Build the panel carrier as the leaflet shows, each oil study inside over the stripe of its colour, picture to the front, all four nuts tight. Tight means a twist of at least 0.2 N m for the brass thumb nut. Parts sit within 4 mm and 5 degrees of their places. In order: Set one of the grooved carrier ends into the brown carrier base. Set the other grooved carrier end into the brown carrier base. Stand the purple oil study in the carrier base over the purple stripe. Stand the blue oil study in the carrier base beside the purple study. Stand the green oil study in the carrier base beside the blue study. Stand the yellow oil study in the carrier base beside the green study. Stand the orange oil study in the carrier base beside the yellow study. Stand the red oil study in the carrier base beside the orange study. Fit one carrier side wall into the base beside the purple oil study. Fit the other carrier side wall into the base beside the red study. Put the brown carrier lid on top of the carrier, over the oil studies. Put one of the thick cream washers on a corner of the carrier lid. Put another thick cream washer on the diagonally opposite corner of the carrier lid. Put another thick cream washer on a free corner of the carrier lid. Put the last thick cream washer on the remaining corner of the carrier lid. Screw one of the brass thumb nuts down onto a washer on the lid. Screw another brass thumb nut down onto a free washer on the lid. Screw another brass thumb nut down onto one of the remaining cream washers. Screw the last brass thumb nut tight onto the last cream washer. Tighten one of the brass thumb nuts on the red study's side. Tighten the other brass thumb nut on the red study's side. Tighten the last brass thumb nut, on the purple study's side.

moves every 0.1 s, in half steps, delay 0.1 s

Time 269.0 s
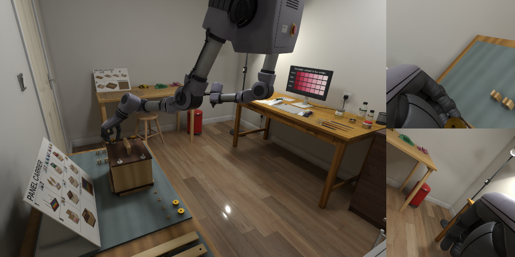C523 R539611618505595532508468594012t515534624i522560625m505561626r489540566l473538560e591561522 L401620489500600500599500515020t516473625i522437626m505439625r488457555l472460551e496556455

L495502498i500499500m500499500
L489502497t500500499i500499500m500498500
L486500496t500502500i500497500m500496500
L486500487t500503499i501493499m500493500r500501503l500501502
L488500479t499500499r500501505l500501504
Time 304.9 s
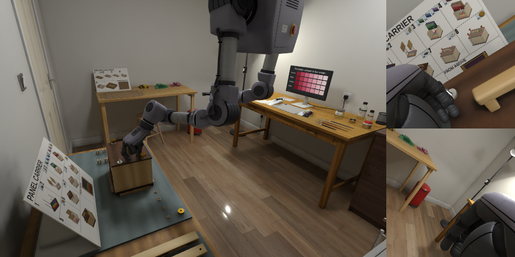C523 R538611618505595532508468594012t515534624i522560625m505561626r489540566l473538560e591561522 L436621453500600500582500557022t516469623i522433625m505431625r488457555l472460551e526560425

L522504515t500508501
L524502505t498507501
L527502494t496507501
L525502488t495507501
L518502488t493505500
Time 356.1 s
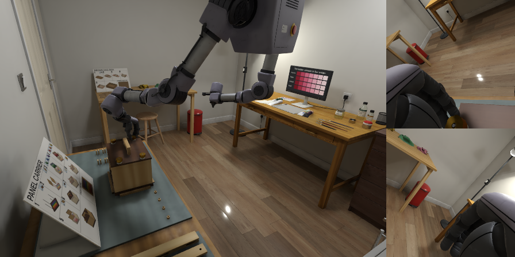C523 R538610618505595532508468594012t515534624i522560625m505561626r489540566l473538560e591561522 L423621500500600500458500409016t514469624i522436625m505440625r488458556l472460551e480549449

L505500497500510500500
L505500497497510499500
L505500497497510499500
L505500497499512498500
L505500497499512498500
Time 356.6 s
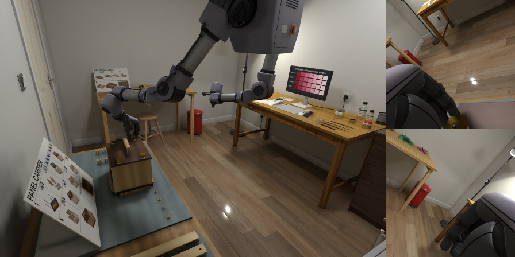C523 R538610618505595532508468594012t515534624i522560625m505561626r489540566l473538560e591561522 L423621501499600500449500414016t514469624i522436625m505441625r488458556l472460551e478547453

L505500497500510500500
L505500497500510500500
L505500497499510498500t504467485i498520492m500514493r500499500
L505500497497512499500
L505500497497512499500
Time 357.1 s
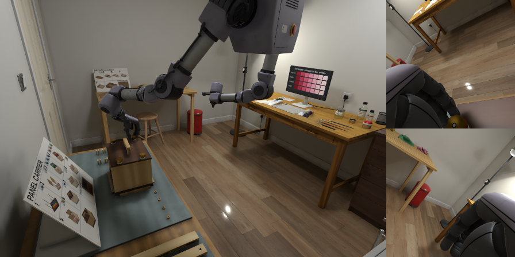C523 R538610618505595532508468594012t515534624i522560625m505561626r489540566l473538560e591561522 L423621501500600501443500418016t515469624i522436625m505441625r488458556l472460551e476546455

L505500497499510498500
L504500495499510498500
L506500494500512500500
L506500494500512500500
L504500495499510498500
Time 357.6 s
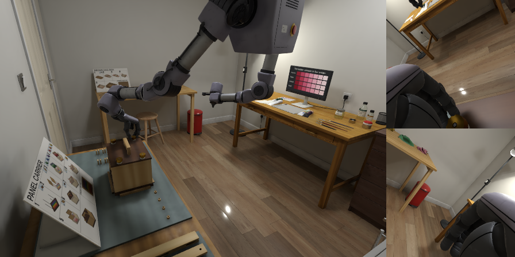C523 R538610618505595532508468594012t515534624i522560625m505561626r489540566l473538560e591561522 L423621501499600501435500424016t516469624i522436625m505441625r488457556l472460551e474544458

L502500499500496500500
hold
hold
hold
hold
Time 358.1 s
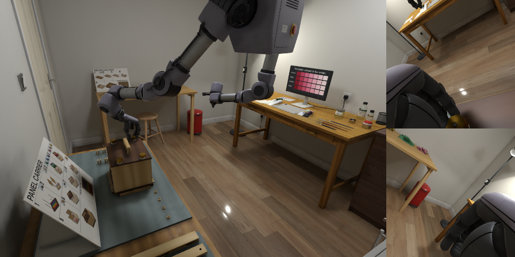C523 R539611618505595532508468594012t515534624i522560625m505561626r489540566l473538560e591561522 L423621501499600501435500424016t516469624i522436625m505442625r488457556l472460551e474544458

hold
L503500498500508500500
L501500497500526500500
L501502497497538499500t501467485i498521492m500512494
L501502497497538499500
L503500496498532501500
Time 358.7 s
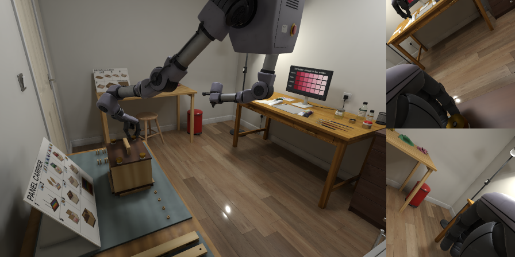C523 R539610618505595532508468594012t515534624i522560625m505561626r489540566l473538560e591561522 L423621501499600501424500435015t517469624i522435625m505442625r488457556l472460551e470539464

L504500495498518501500
L503500496
Lt499468485i498523491
hold
Lt498480493i499514496m500507497
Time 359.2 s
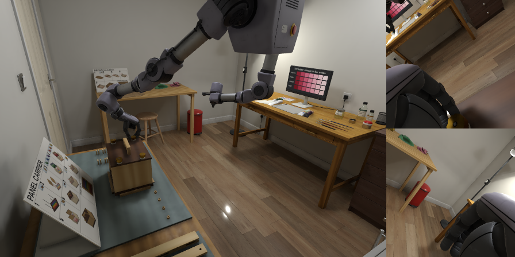C523 R538610618505595532508468594012t515534624i522560625m505561626r489540566l473538560e591561522 L423621501499600501416500446016t517469624i522434625m505442625r488457556l472460551e466532470

L503498496t500496499i500502499m500501499
Lt500501500i500499500m500499500
hold
L500492496500496500500i500499500m500499500
L498478497500484500500t500500499i500499500
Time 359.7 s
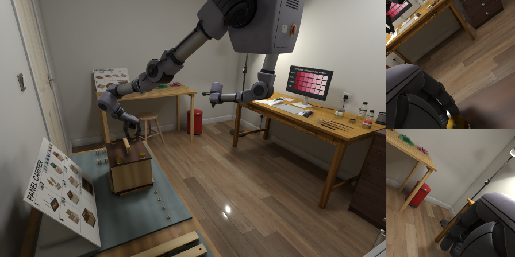C523 R539610618505595532508468594012t515534624i522560625m505561626r489540566l473538560e591561522 L423621501499600501415500447020t518472624i522433626m505440625r488457556l472460551e467533470

L498466497500476500500t500503500i500496500m500497499
L493462495500462500500t499507500i501493500m500490499r500502504l500501503
L484466493500448500500t498507501m500488500r500503506l500501504
L474474487500440500500i500497499m500492500r500503507l500501504
L468486484500436500500i500501499r500501506l500501505
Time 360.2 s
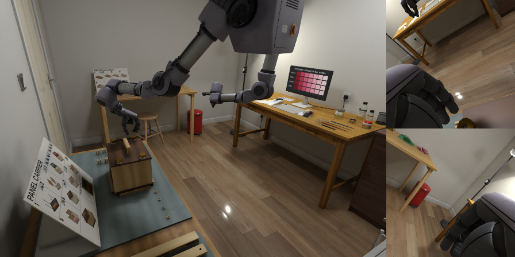C523 R539611618505595532508468594012t515534624i522560625m505561626r489540566l473538560e591561522 L420612499499600500439499421035t516477624i523426626m505429625r489459560l473461554e475545451

L465492483502436499500t499501500i500502500r500500504
L465494483502436499500l500501504
L464494481500436500500r500500501
L464496481501436502500r500500501
L464496481501436502500
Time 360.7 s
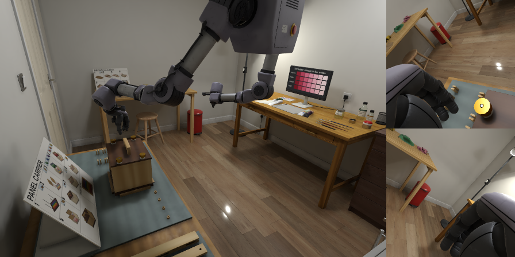C523 R539611618505595532508468594012t515534624i522560625m505561626r489540566l473538560e591561522 L411610494500600499496499400036t515479624i523427625m505428625r489460565l473462559e480548437

L464496481500438500500
L468502484500438500500
L474512487501436502500
L484528493499438503500
L493546495498438501500
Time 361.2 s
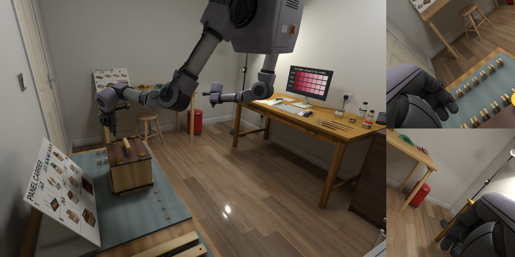C523 R539611618505595532508468594012t515534624i522560625m505561626r489540566l473538560e591561522 L403610490501600500548500412036t515479624i523427625m505428625r489460566l473462560e485551434

L497550499500448500500
L500542500501460502500
L501526502499476503500
L503512501
hold
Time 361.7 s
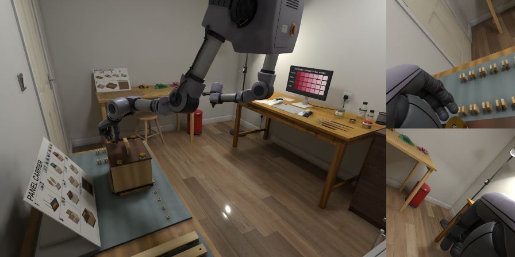C523 R539611618505595532508468594012t515534624i522560625m505561626r489540566l473538560e591561522 L401621489500600500580500440036t515479624i523428625m505428625r489460566l473462560e492555441

hold
hold
L500500500500502500500
L498500501500508500500
L497500499500508500500
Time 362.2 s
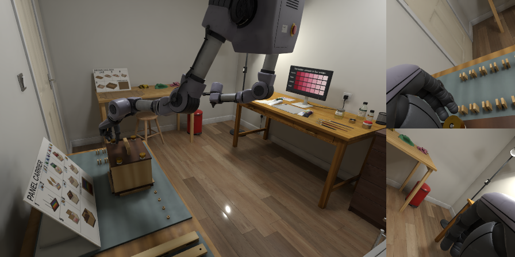C523 R539611618505595532508468594012t515534624i522560625m505561626r489540566l473538560e591561522 L401621490500600500579500438036t515479624i523428625m505428625r489460566l473462560e492555441

hold
L500500500499502498500
hold
L500500500500500500500t500496500i500504500m500503500
Lt500495500i500505500m500504500
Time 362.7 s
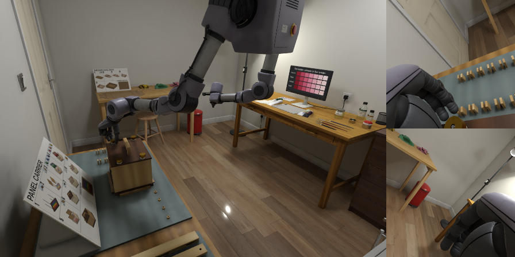C523 R539611618505595532508468594012t515534624i522560625m505561626r489540566l473538560e591561522 L401621489500600500577499437036t515479624i523428625m505428625r489460566l473462560e491554441

Li500505500m500504500
Lt500496500i500505500m500504500
Lt500496500i500505500m500504500
Lt500496500i499505500m500504500
Lt500496500i500501500m500504500
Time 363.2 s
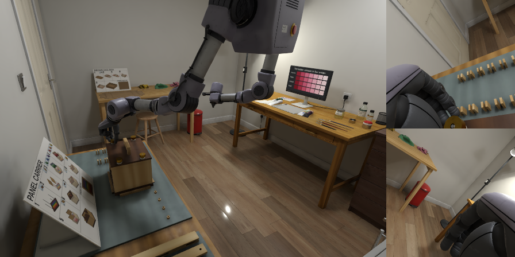C523 R539611618505595532508468594012t515534624i522560625m505561626r489540566l473538560e591561522 L401621490500600500578500437022t515472625i522435626m505435625r489460566l473462560e491555441

Lt500501500m500504500
Lt500499500i500503499m500499500
Lt501485495i499511497m500506497r500500498l500500499
Lt502474491i499515495m500510495r500500497l500500497
Lt503474490i499515495m500512495
L500500500500508500500i499516495r500500497
L500500500500520500500t503476491r500500497l500500498
L500498500500526500500m500510496l500500498
